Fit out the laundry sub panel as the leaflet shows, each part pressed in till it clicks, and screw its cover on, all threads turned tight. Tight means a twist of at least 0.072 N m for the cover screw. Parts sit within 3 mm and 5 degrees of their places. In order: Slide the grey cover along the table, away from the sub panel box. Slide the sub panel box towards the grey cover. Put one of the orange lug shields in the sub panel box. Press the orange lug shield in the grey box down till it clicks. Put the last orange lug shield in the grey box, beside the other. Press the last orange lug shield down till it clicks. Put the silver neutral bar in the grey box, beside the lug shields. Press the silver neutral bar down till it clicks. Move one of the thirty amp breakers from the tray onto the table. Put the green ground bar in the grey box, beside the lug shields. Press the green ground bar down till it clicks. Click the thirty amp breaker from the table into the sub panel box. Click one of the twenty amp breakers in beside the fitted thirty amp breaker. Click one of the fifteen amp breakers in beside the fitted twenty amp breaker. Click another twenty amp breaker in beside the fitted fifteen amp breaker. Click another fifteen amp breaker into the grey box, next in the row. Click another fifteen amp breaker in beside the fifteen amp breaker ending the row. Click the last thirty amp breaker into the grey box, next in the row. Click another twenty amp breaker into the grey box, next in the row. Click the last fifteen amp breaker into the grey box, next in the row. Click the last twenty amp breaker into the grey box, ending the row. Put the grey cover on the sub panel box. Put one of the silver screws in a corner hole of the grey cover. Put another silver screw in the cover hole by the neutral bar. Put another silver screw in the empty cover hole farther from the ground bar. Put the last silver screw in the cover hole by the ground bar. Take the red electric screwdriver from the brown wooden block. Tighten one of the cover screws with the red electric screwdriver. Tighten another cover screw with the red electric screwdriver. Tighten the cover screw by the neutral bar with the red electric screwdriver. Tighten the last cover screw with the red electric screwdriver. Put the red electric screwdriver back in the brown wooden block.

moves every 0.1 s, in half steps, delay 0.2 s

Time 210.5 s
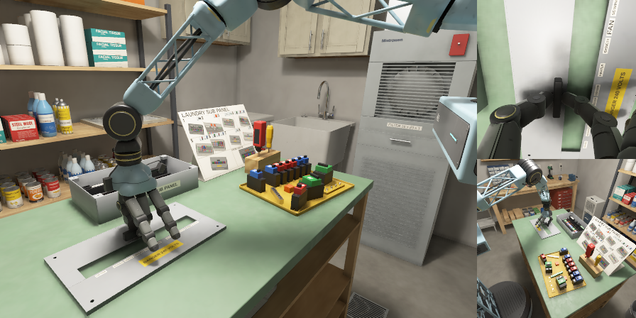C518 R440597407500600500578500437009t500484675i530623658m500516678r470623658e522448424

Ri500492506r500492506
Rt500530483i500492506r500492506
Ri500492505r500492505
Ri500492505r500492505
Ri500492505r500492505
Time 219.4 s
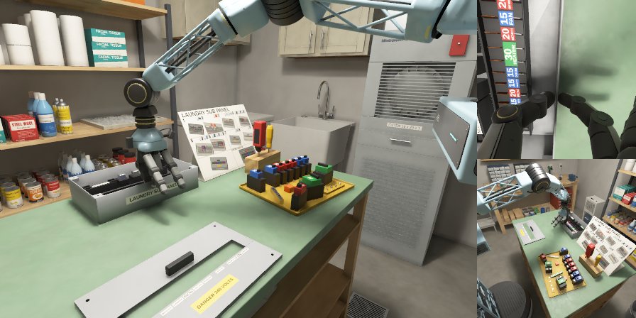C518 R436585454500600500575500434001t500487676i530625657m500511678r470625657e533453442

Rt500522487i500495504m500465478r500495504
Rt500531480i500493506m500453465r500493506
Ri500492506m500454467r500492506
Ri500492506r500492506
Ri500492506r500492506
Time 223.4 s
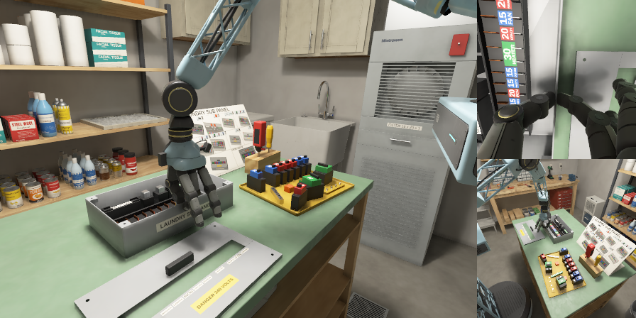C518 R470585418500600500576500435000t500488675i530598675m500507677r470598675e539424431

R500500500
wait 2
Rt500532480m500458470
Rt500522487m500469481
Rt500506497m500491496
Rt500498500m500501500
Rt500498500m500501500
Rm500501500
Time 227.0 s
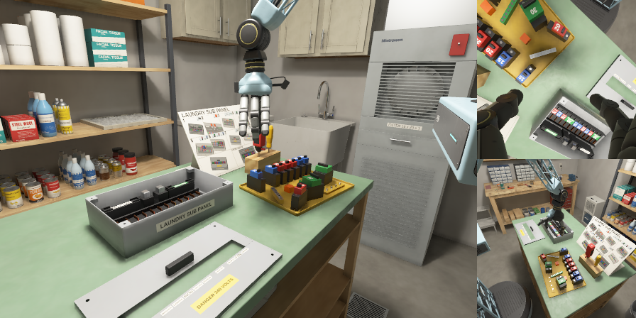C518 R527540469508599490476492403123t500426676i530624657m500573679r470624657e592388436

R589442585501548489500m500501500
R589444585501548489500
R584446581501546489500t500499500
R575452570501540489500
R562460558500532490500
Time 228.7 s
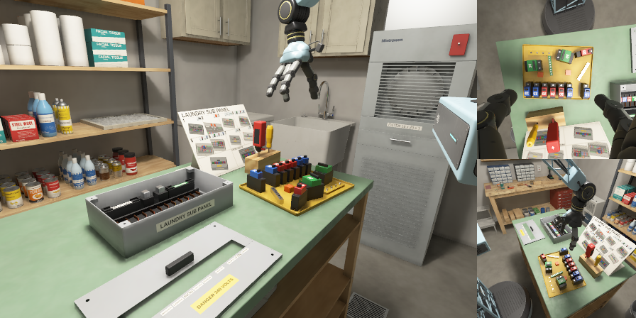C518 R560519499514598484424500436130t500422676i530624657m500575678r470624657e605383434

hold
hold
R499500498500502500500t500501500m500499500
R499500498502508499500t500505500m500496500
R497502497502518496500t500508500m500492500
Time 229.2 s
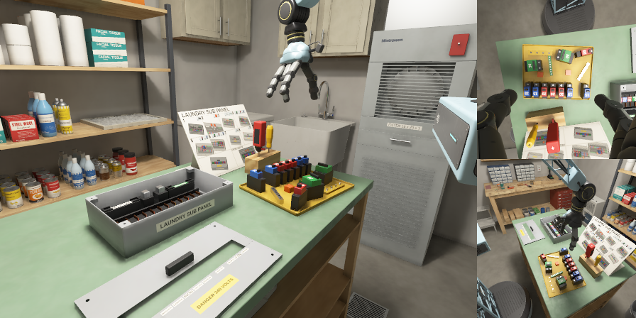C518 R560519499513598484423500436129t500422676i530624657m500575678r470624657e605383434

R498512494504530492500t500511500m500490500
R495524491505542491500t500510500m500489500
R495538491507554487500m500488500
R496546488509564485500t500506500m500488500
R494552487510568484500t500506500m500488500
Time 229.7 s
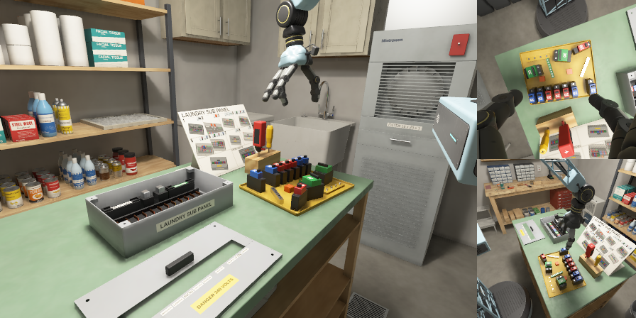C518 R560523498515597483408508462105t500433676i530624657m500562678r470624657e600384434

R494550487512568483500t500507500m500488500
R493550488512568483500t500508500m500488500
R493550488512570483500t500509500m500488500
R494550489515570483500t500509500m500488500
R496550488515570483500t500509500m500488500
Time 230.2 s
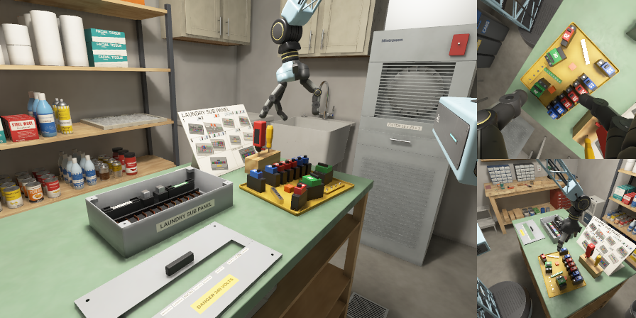C518 R558536495519596482405523522079t500442676i530624657m500544678r470624657e588390436

R496550488513570481500t500509500m500488500
R496550488515572480500t500511500m500489500
R496550488516572482500t500512500m500495500
R494550487516570482500t500512500m500496500
R494550487516570482500t500512500
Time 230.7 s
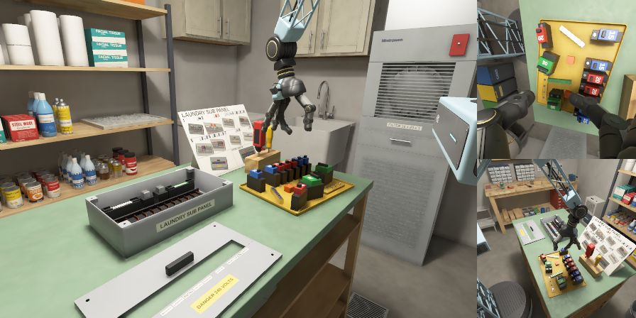C518 R557549492523595480442530576050t500455676i530624657m500529678r470624657e574397436

R493552488518570481500t500512500
R493550488518570481500t500507499i500498502m500488497r500498502
R494550487518568481500t500501500i500501500m500500501r500501500
R496550488519566479500t500501500m500502500
R494552489519564479500t500502500
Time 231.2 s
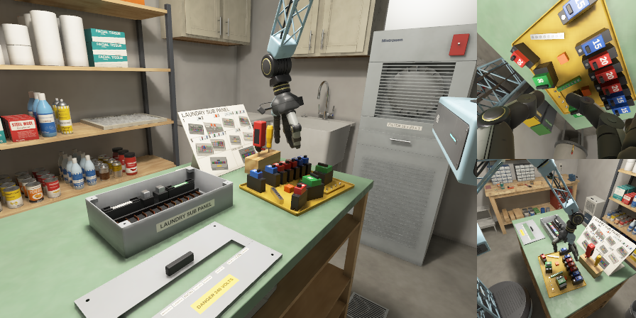C518 R556563488527594478509520598031t500468675i530625657m500523677r470625657e559406435

R493550488520562481500m500503500
R494550487520562481500
R496550488519560482500
R496548488519556482500
R497542490516548485500
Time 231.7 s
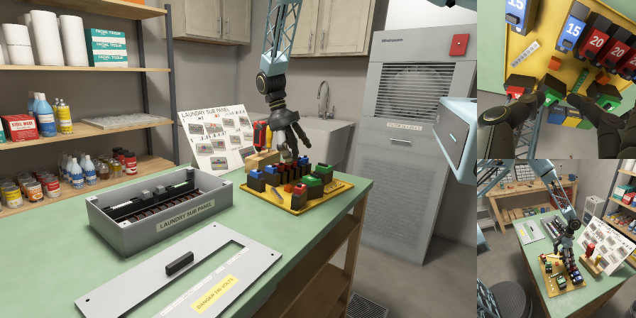C518 R554575486531593478557500582034t500470675i530625656m500527678r470625656e544419432

R497536493514536489500
R497526497509524492500
R499520498505512496500
R499510498
R500504497503502500500
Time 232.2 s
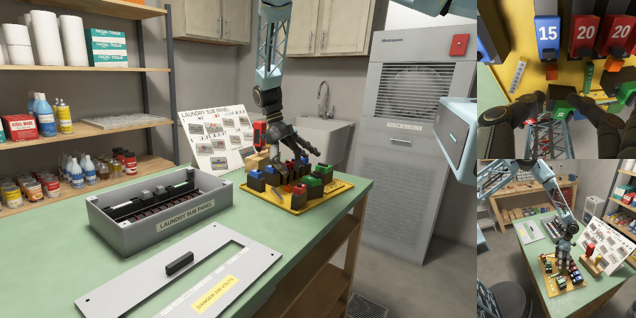C518 R553583484533592478578487561033t500470675i530625656m500527678r470625656e536428430

hold
R500498500500500500500
hold
hold
R499512498500498500500
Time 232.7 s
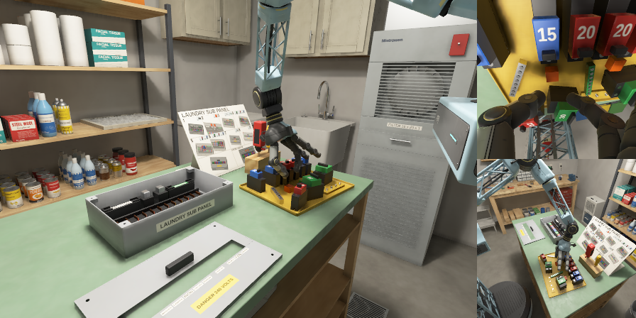C518 R553584484533592478578486560033t500470675i530625656m500527678r470625656e536428430

R497524497500496500500
R497542497500492500500
R497552497500492500500
R499554498500494500500
R499546498500496500500
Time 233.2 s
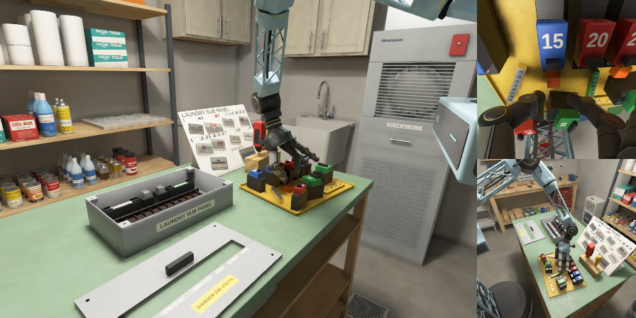C518 R553593483534592479575486564033t500470675i530625656m500527678r470625656e534433431

R500532500
R500518500
hold
R500502500
Rm500499501
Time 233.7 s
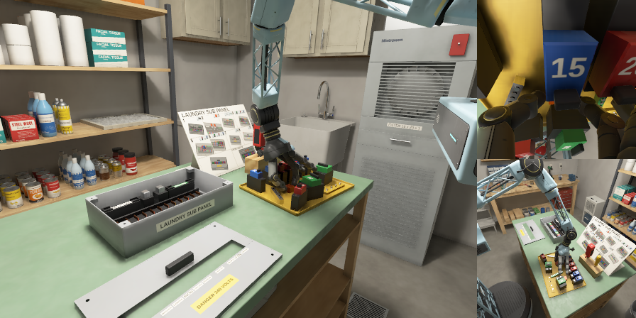C518 R553598484534592480575486565033t500470675i530625656m500527678r470625656e532439433

Rt500504501m500496501
Rt500507500
Rt500505501m500494500
Rt500505500m500494499
Rt500499500m500497499
Rt500512496i500497502m500480492r500497502
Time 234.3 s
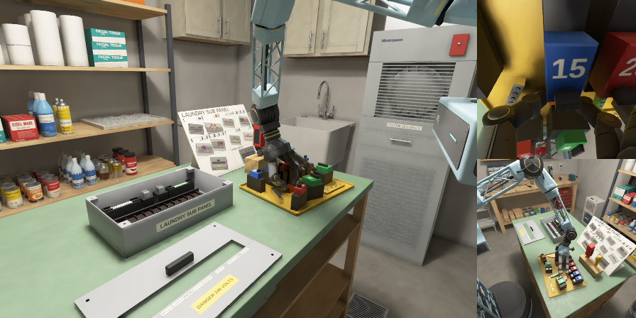C518 R553598484534592480575487565024t500475676i530625656m500523679r470625656e532438433

Rt500524490i500494505m500463482r500494505
R502500499t500531486i500493506m500456475r500493506
R502490499t500530486i500492506m500458476r500492506
R500478500t500525489i500492506m500463482r500492506
R500460500t500519492i500492506m500471487r500492506
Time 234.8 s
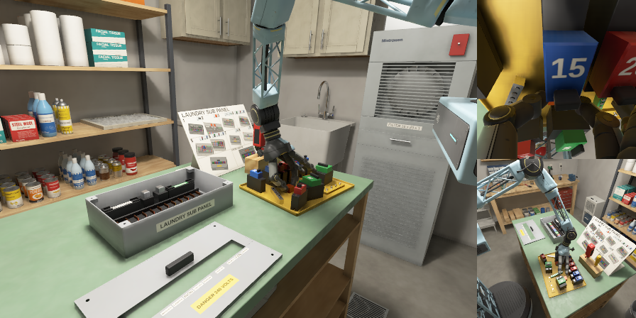C518 R553598484534592480575486565020t500477675i530618662m500520677r470618662e532438433

R500448500t500514495i500492505m500479492r500492505
R500454500t500512496i500492505m500481493r500492505
R500468500500500500500i500492505m500481493r500492505
R500486500i500492505r500492505
Ri500492505r500492505
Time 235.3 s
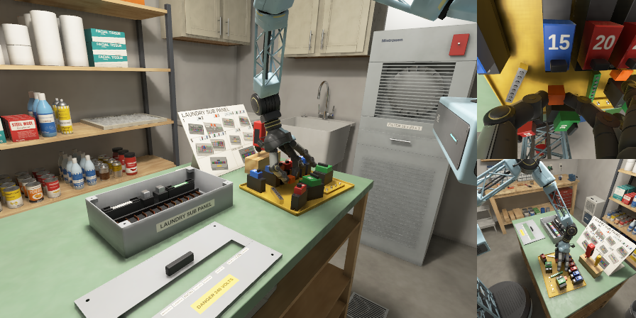C518 R553588483534592480575486565021t500476675i530606670m500521678r470606670e534430430

Ri500492504m500482493r500492504
hold
hold
R500482500t500512496i500497501r500497501
R494464499500496500500
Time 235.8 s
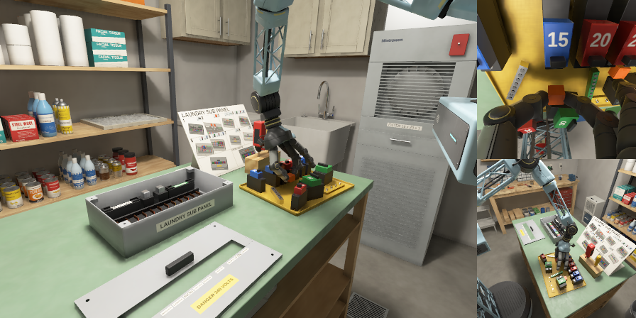C518 R553587484534592480575486565021t500476676i530596676m500521678r470596676e534430430

R477446498501484504500
R457444491499470508500
R433456487500454513500
R421476485500440513500t500515495m500478492
R412492484502434512500t500517493m500475489
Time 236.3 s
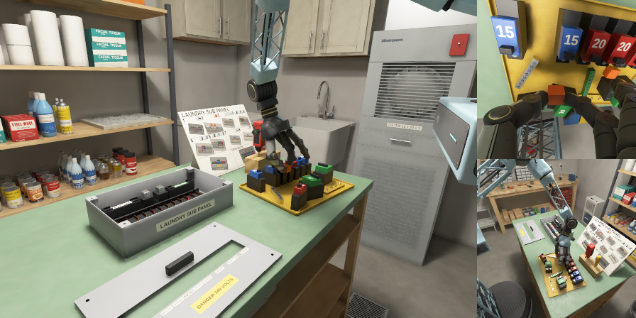C518 R545576483532594487561490578021t500476676i530594676m500521678r470594676e537420423

R406498483502432509500t500520492m500471487
R409500484502432506500t500522491m500468485
R409498484504430505500t500524489m500464482
R411500485504430502500t500525489m500462481
R409500484506430501500m500463481
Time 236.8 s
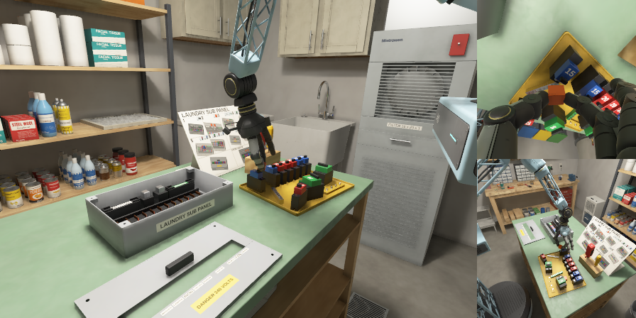C518 R522575479528596506507492599020t500477675i530594676m500521678r470594676e533416413

R409500484506430498500
R411500482506430495500
R412500481507432492500
R413500478504432492500
R413500473499432493500
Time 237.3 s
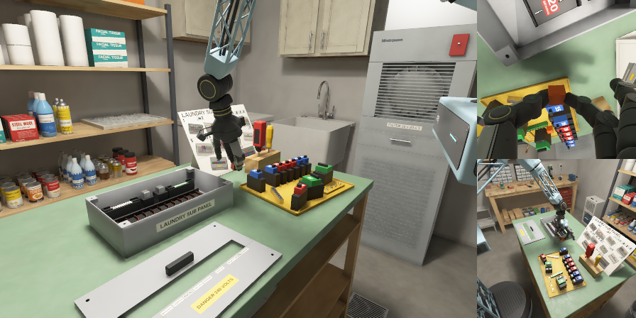C518 R499575476521594526448489585020t500477675i530594676m500521678r470594676e527418402

R417500467496432495500
R419500463492432499500
R420500459490432500500
R423500459490432503500
R422498458491432505500
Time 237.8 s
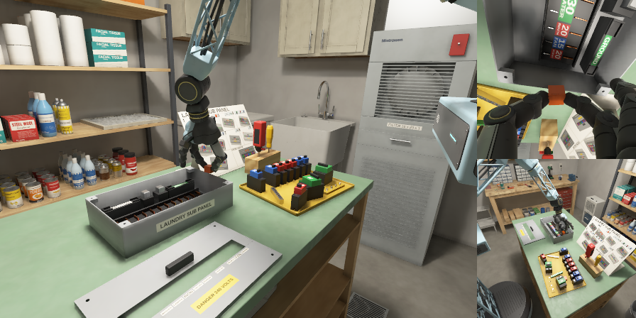C518 R477575467507595530409494540020t500477675i530594676m500521678r470594676e527418401

R422498458494432505500
R422498458497430505500
R423500457499430506500
R423500457502430509500
R423500457505430509500
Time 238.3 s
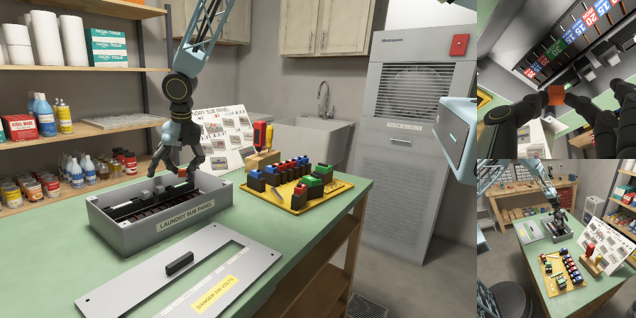C518 R457575456488596525402493480020t500477675i530594676m500521678r470594676e530418409

R426500460508432509500
R435502465508442507500
R449502472508454507500
R465502482505470506500
R479502486504480505500
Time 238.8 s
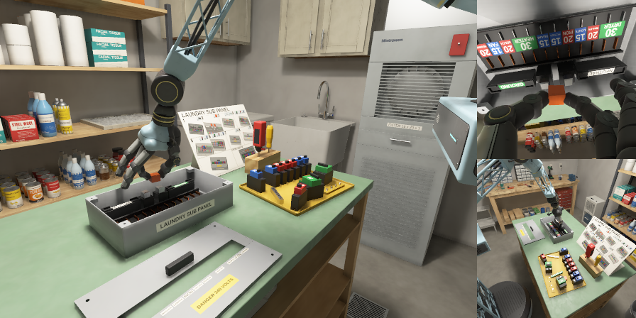C518 R439575447471594520427491432020t500477675i530594676m500521678r470594676e530421414

R491502495
Rt500520492i500499501m500469487r500499500
Rt500515494i500496502m500477491r500496502
Rt500511496i500497501m500483494r500497501
Ri500499500r500499500
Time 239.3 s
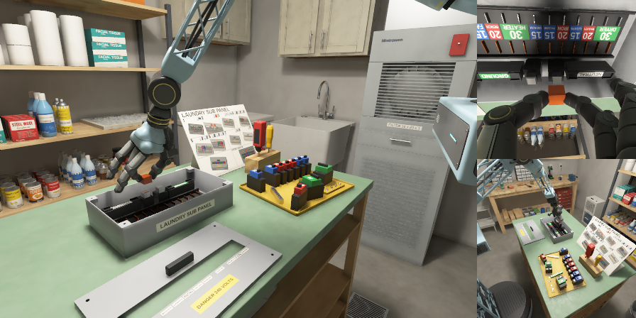C518 R436576445467593519433491426020t500477675i530593677m500521678r470593677e530422414

Ri500502499r500502499
R500504500
R496516501500498503500
R492530499
R493536501498498501500
R496530501
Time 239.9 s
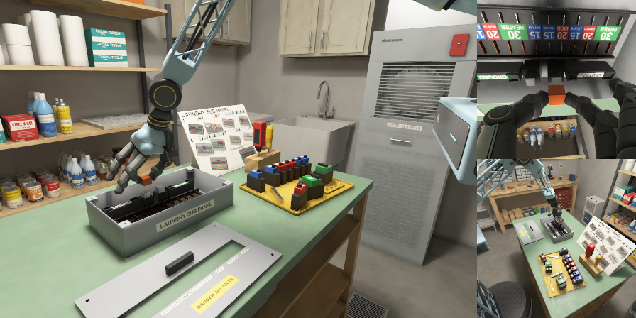C518 R435579445466592518434490425021t500477675i530593677m500521678r470593677e529425414

R501522502
R502516499
R502514499
R500514500
R500512503
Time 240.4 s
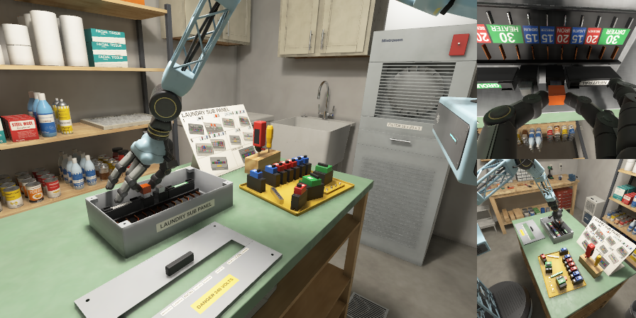C518 R435584445466592517434490425021t500477675i530593677m500521678r470593677e526429415

R500508500
R500504500
hold
hold
hold
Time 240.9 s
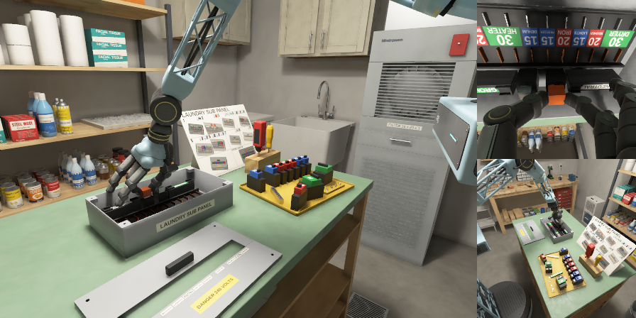C518 R435586445466592517434490425021t500477675i530593677m500521678r470593677e526430415

hold
Rt500509497m500486495r500501500
Rt500503499m500495499
Rt500499500m500501500r500499500
Rr500499500
Rt500499500
Rt500499500m500500499
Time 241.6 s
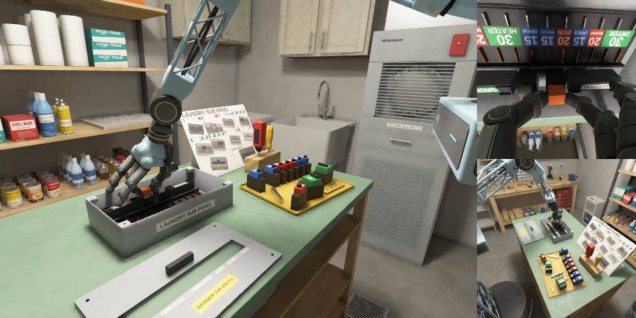C518 R435586445466592517434490425024t500476675i530593677m500523679r470593677e526430415

Rt500497500m500502500
Rt500493500i500510495m500506500r500510495
Ri500519490m500506500r500520489
Rt500496500i500523486m500504499
Ri500519488m500501500r500516490
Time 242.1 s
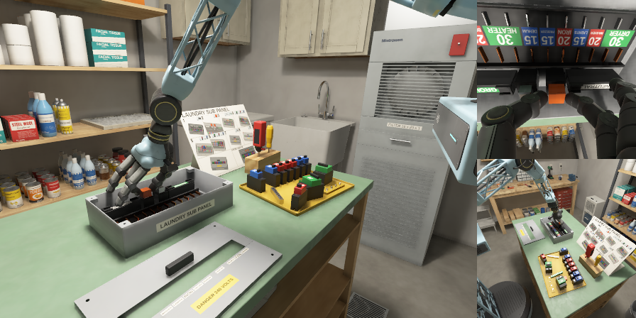C518 R435586445466592517434490425032t500471675i530598675m500527678r470598675e526430415

Rt500499501i500514490r500512491
Ri500508493r500510492
Ri500504496r500508494
R501496502
R501490502t500498501i500502498r500503498
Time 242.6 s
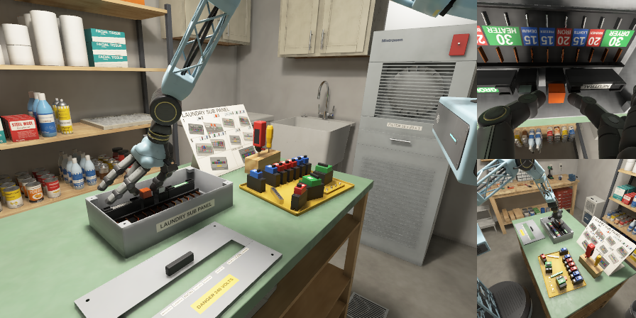C518 R435586445466592517434490425035t500470676i530622659m500529678r470622659e526430415

R501484502
R500480500t500499500
R497478497
R486480486498502501500
R474484475498506501500t500501500
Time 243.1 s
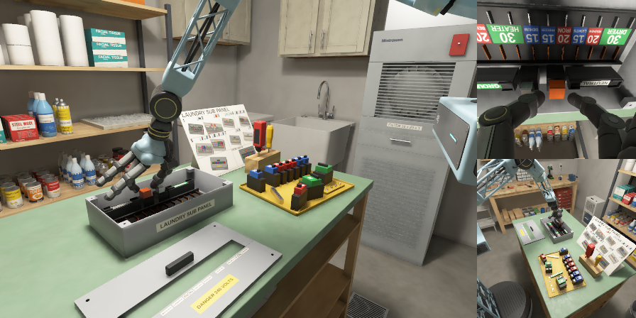C518 R435582445466592517434490425037t500469676i530624657m500529678r470625657e527427415

R472492471498506501500
R478498479500506503500
R488504492
R496508498
R500512500
